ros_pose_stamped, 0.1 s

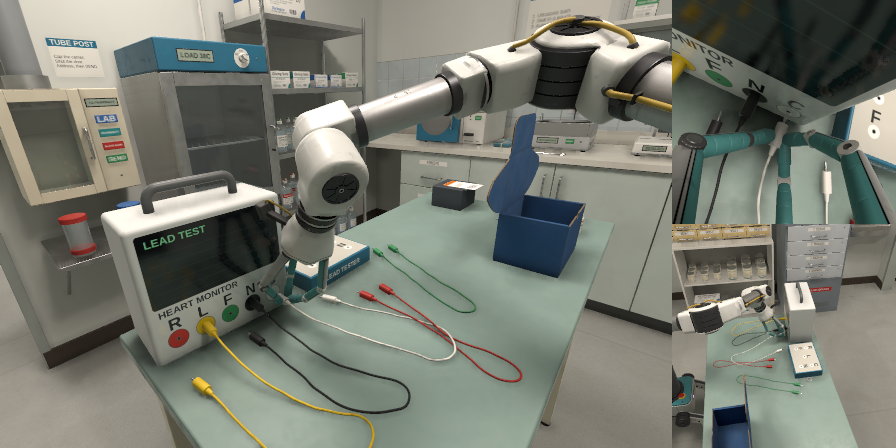R 723 -83 45, 49 -6 -87, -13 -99 -1, 4, tips 0 -18 197, 4 1 200, -3 2 200. Base. Camera 291 231 387, 65 -67 -36, -73 -68 -4
pose: {position: {x: 0.7226, y: -0.0827, z: 0.0450}, orientation: {x: 0.965, y: -0.062, z: 0.253, w: 0.013}}
gripper: {position: 0.0043}
thumb: {thumb_x: 0.0000, thumb_y: -0.0178, thumb_z: 0.1975}
index: {index_x: 0.0039, index_y: 0.0014, index_z: 0.2000}
middle: {middle_x: -0.0031, middle_y: 0.0020, middle_z: 0.1997}
base: {forward: 0.0000, left: 0.0000, turn_left: 0.000}

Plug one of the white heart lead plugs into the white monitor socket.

pose: {position: {x: 0.7337, y: -0.0828, z: 0.0447}, orientation: {x: 0.965, y: -0.062, z: 0.253, w: 0.013}}
gripper: {position: 0.0298}
thumb: {thumb_x: 0.0000, thumb_y: 0.0018, thumb_z: 0.1911}
index: {index_x: -0.0272, index_y: -0.0156, index_z: 0.1829}
middle: {middle_x: 0.0262, middle_y: -0.0149, middle_z: 0.1826}
